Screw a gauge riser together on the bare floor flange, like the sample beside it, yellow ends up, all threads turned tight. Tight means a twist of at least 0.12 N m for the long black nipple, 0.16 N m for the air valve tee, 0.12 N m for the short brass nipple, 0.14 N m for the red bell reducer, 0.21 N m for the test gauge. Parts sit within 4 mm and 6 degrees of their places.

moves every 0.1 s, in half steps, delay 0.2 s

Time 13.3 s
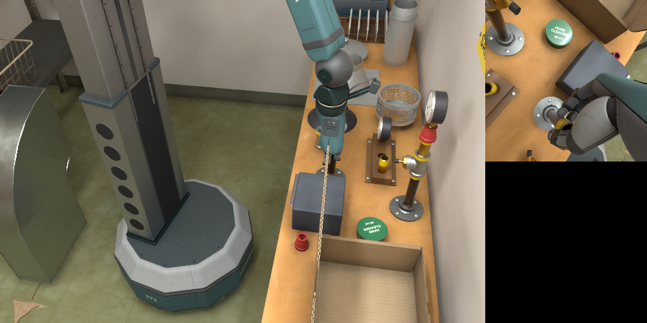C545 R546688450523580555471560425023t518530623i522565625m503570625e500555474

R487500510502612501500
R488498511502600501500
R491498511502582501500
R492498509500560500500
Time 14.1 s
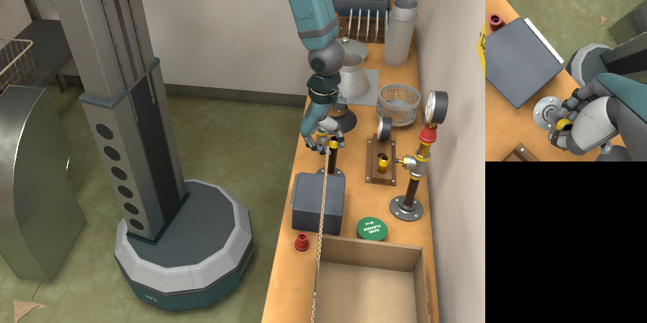C545 R544688450559580492421560511023t517530623i522565626m503570625e502550478

Rt500496500i500506500m500506500
Rt498491500i500512500m500506500
Rt497490500i499508500m501503500
R500500500t497491500
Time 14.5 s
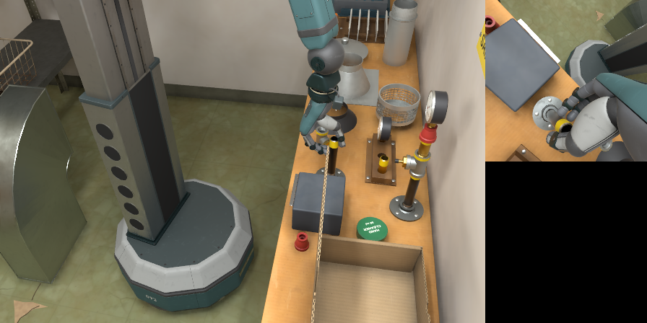C545 R544688450559580490421560513031t518525624i522569626m503573625e503550479

R500498500t499494500i500503500m501503500
R500488500t500498500i500503500
R500478500
R500472500
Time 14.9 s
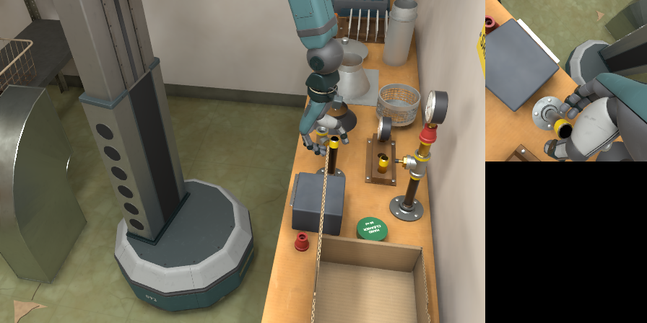C545 R544687450560580490421560513047t515515624i521577626m504577625e503550479

R500472500
R495474503498492499500
R488478511497480497500
R485482518495460493500
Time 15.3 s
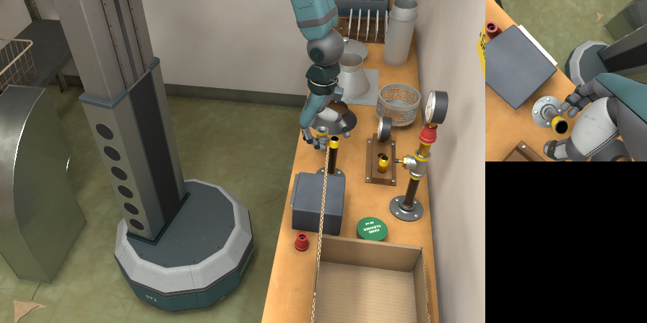C545 R544682450560580490421560513050t515514624i521579626m504579625e502544479

R484488526489442491500
R483494533485424487500
R486496538479412488500
R489500541475404489500
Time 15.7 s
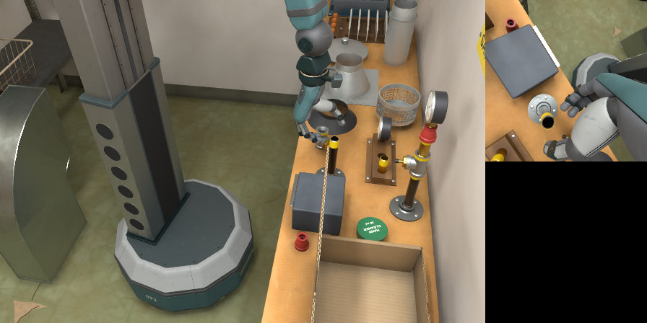C545 R541678455564577505424564487050t515514624i521579626m504579625e501538479

R494502542471400494500
R498506540467400496500
R502506541464400496500
R504506542462402499500
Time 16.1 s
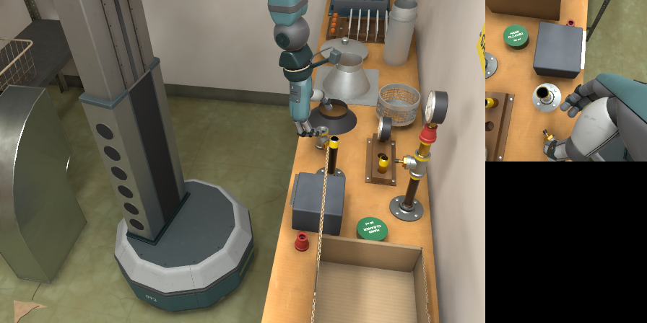C545 R538678464555576535459561432050t515514624i521579626m504579625e501536480

R505508544459402499500
R508508543456404500500
R508510543453406503500
R507512545451406503500
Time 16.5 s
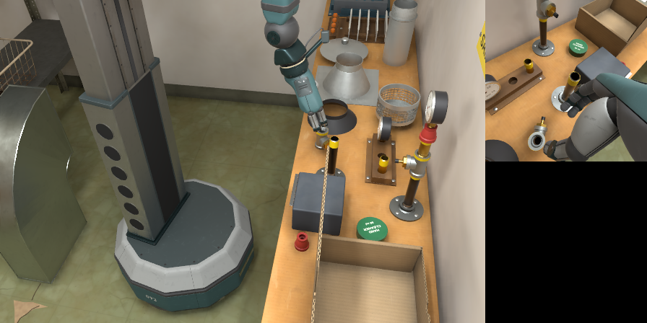C545 R538680473526587542523537410050t515514624i521579626m504579625e503537484

R506512546448408503500
R507514545445410504500
R504518545443412502500
R503520544441412503500
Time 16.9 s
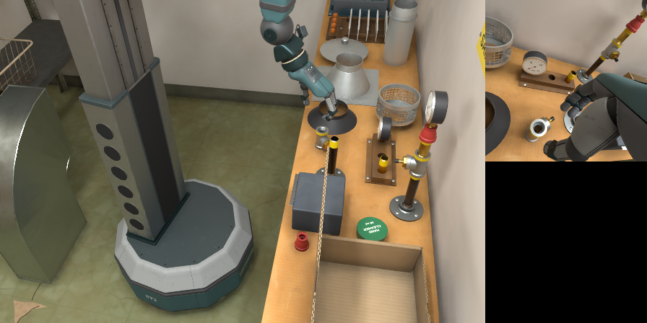C545 R538682481502599515579508440050t515514624i521579626m504579625e508540490

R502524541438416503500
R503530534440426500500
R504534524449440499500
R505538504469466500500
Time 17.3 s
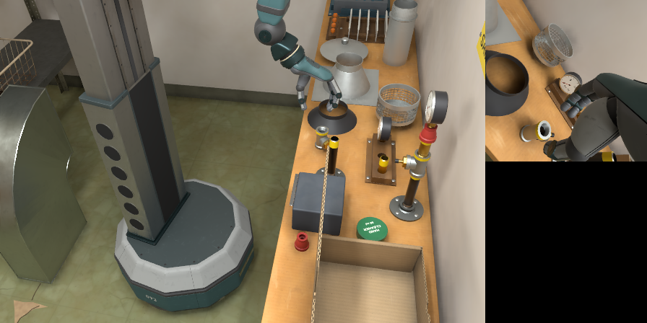C545 R539687489504595471600496501050t515514624i521579626m504579625e513548498

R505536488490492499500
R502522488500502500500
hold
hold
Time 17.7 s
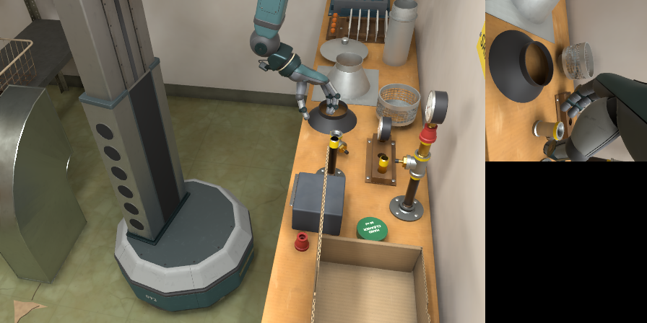C545 R540694489515585450596500529050t515514624i521579626m504579625e514559501

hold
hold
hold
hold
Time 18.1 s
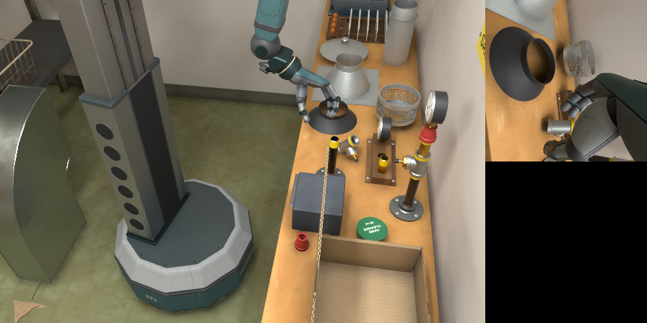C545 R540695489515586450596500528050t515514624i521579626m504579625e514560501

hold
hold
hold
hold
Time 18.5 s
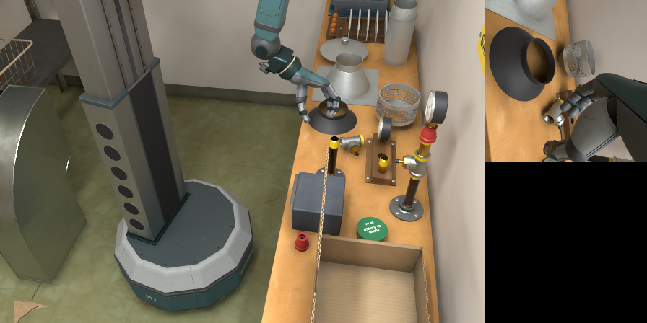C545 R540695489515586450596500528050t515514624i521579626m504579625e514560501

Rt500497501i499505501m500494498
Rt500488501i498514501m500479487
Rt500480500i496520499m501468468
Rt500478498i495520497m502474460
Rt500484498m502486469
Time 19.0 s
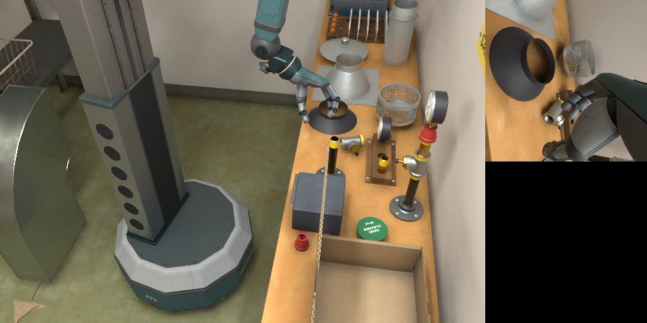C545 R540695489515586451596500528052t515512625i521582626m504575624e514560501

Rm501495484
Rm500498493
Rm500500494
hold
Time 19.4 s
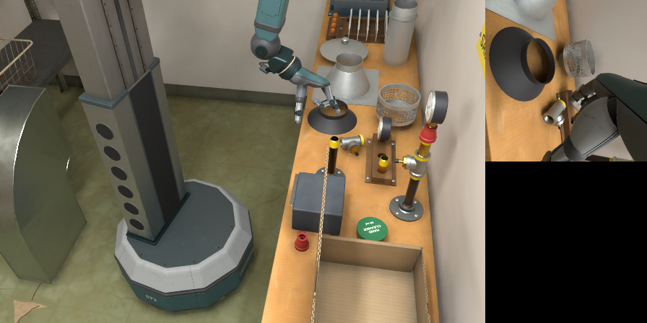C545 R540695489515586451596500528071t515488623i515605624m506544580e514560501

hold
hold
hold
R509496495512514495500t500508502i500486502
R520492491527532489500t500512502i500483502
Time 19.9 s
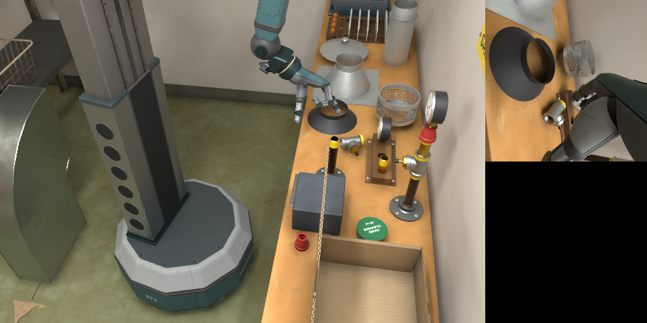C545 R540695489515586451596500528072t515487623i515605624m506544575e514560501

R530490486545548483500t500514501i500485501
R538488482559562476500t500511500i500489500
R542486481567572470500t500509500i500490500
R544488479571576468500t500510500i500490500
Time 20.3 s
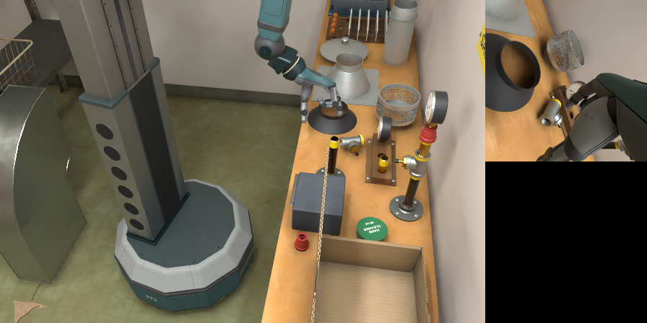C545 R544694488512593465599489506053t515499625i515589626m506544575e513558499

R542490478574576468500t500511500i500496500
R541494479574574465500t500509500i500496500
R542498481575574463500t500500499i500496500
R539504481576572462500t500505499i501489498m500500498
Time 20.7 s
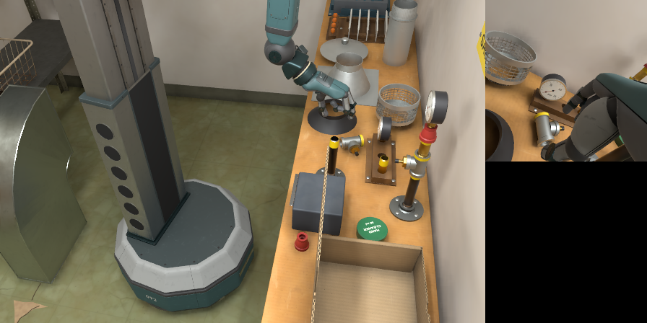C545 R554691485527596507581481444035t515511625i515578626m506544575e512559495

R535512483571566465500t500501500i500498500m500500499
R531520484562556469500t500509499i500494499m500500498
R520532491541536479500t500501500i499505500m500500501
R507538495518516491500
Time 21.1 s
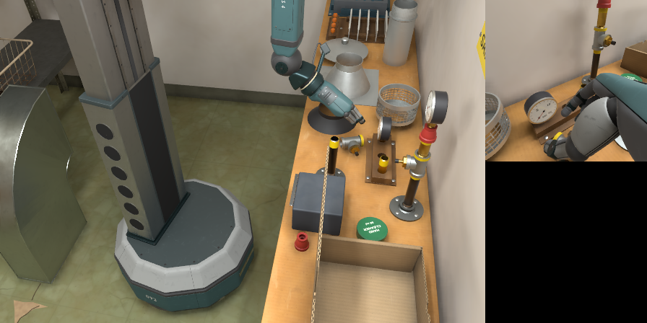C545 R564691482562572532538509408026t515516624i516571625m506544573e511566494

R500524497
hold
hold
hold
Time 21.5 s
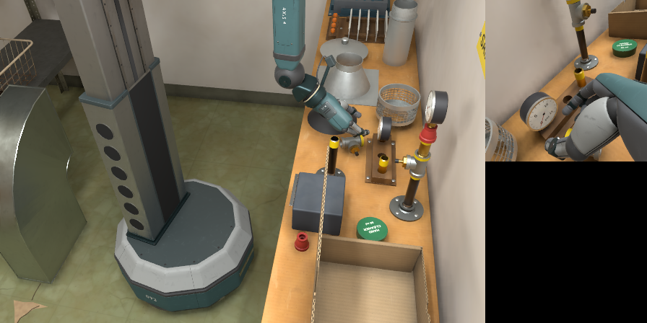C545 R568697481574559533523524406027t515518624i515575625m506544574e510575495

R501520498
R501540498
R500548500
R498548499
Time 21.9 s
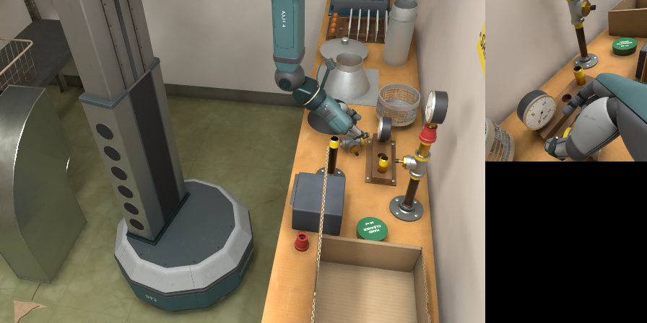C545 R568701481573559533523524406027t515517624i515576625m506544574e509576495

R498542499
R498530499t500505500i500496500
R497528503
hold
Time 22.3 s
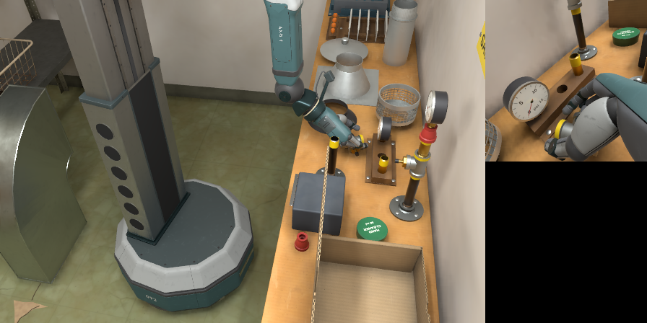C545 R568708480574559533524523406027t515518624i515576625m506542571e506586496

Rt500504500i500496500
Rt500499500
Ri500497500
Ri500497500
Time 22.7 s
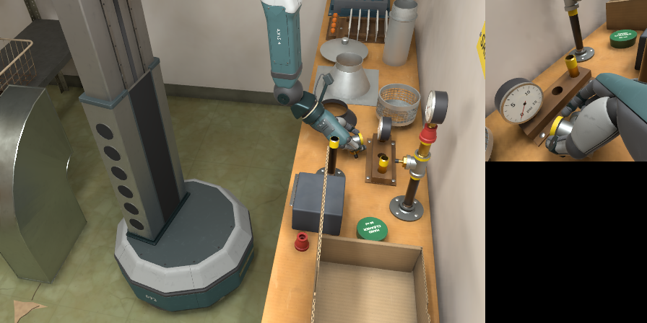C545 R567709478573560532523522405021t516521624i515571625m506542571e506587495

Ri500497500
Ri500497500
Ri500497500
Ri500496500
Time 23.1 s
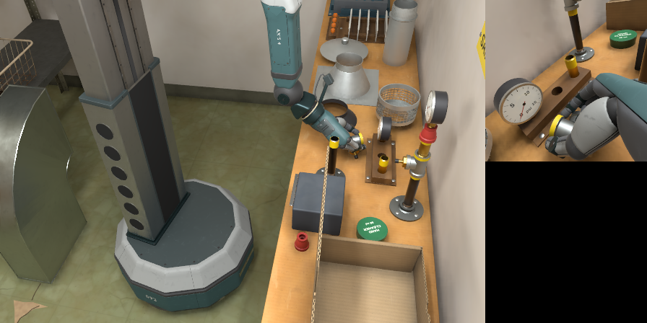C545 R567709478573560532523522405021t516520624i515568625m506543572e506587495

hold
Rt500503500i500498500
Rt500508499i501495498m501500500
Rt500508499i501494498m501500497
Rt500509499i500493499
Ri500494499m500500497
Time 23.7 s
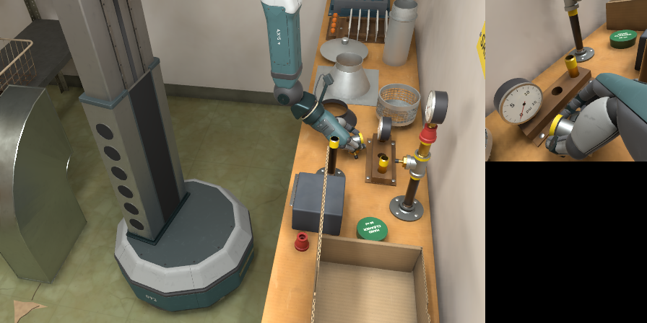C545 R567709478573560532523521405018t516521624i516566625m506543572e506587495

Rm500500497
Rm501500497
R505516519m501500497
R503506518t501510498i501493498m501501498
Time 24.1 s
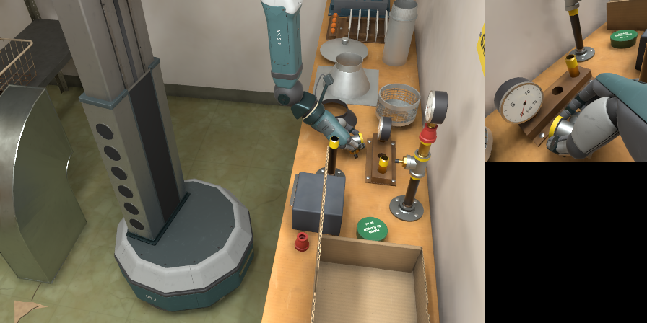C545 R567709478573560532524521405018t514521625i515564625m506544567e506587495

R503494515
R501486511
R501478506
R497474503t501505499i500495499
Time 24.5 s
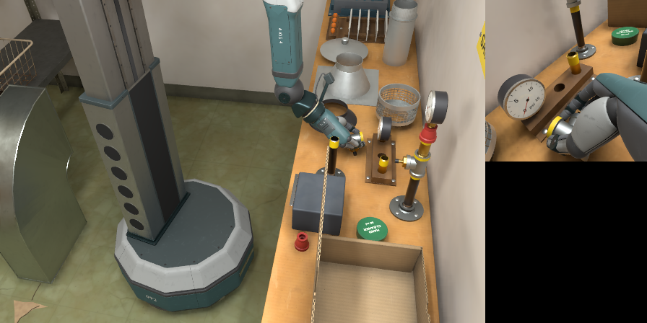C545 R567709480573560533524523406017t515523624i516563625m507545564e506586496

R496470502t501503500i500497500m500499501
R496470502i501496499m500499502
R496472502t502504500i501495499m500499503
R496474502t501506499i501495499m500500502
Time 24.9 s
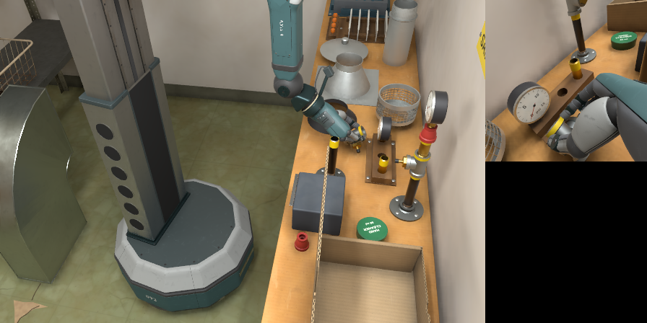C545 R567704481573559533523524406016t514524624i515564625m507545564e508581496

R497474500m500501500
R498476499t500504500i500500501m499500508
R500480500i499500502
R500484500t499502501i499499501
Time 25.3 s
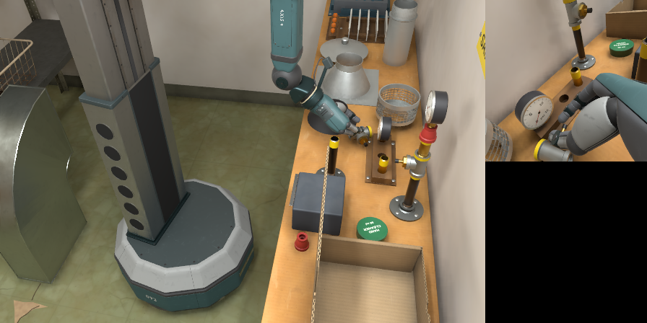C545 R566697481574559533523524406006t516530624i516558624m507544566e509574495

Rt499503500i500496500
Rt500504500i501494500
R500500500500500500500t500505500
Ri501495499
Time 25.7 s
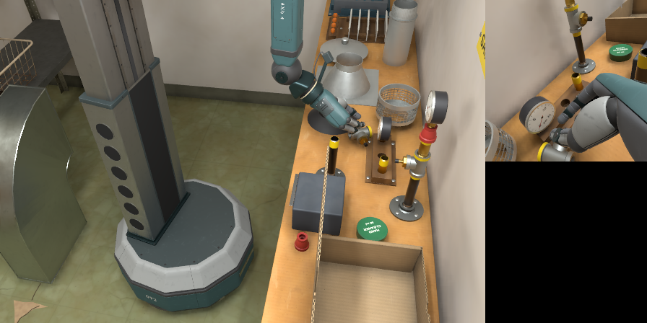C545 R566694481574559533523524406003t515533624i516557626m506544574e510571494

Rt500500501i500499500
R489512504503502497500t500487500i498518500
R477528509505506494500t500481500i498524500
R467544514508508491500i499521500
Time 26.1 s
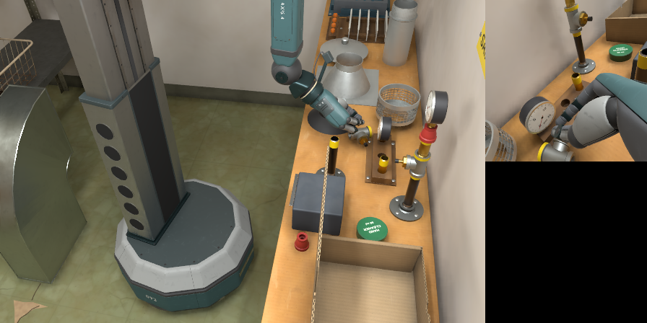C545 R566694481573559533523524406000t515537624i517552625m506544574e510571494

R466554519507508488500i500511500
R479556522507506488500t500496500
R498552522508502491500i500501499
R512540517
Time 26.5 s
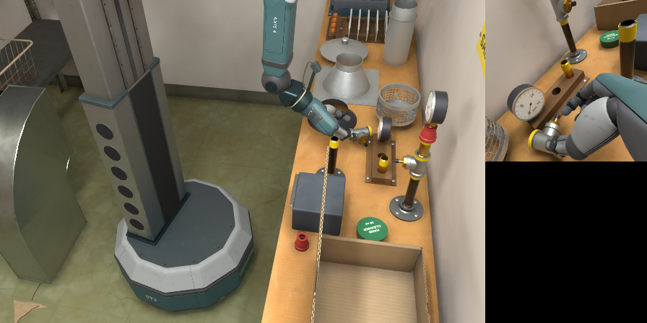C545 R560703484579553532520527406026t515519624i515576626m506544574e508582496

R518524513501498498500t500505500i500496500
R515510507500498500500t500506500
Rt500506500i500495500
Rt500505500i500494500
